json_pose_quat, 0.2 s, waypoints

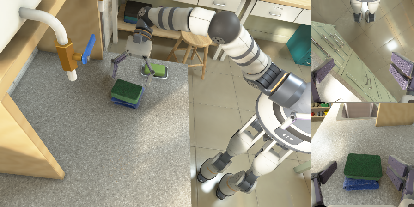R 409 -541 79, 74 40 -54, 49 -87 1, 111. L 280 -25 178, 0 0 -100, 0 100 0, 120. Camera 754 -221 613, -51 -30 -81, -65 74 14
{"right": {"position": [0.409, -0.541, 0.079], "rotation": [0.116, -0.850, -0.222, -0.463], "gripper": 0.111}, "left": {"position": [0.280, -0.025, 0.178], "rotation": [0.000, 0.000, 1.000, 0.000], "gripper": 0.120}}

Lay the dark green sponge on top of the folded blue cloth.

{"right": {"position": [0.389, -0.522, 0.107], "rotation": [0.117, -0.850, -0.222, -0.463]}, "left": {"position": [0.280, -0.024, 0.178]}}
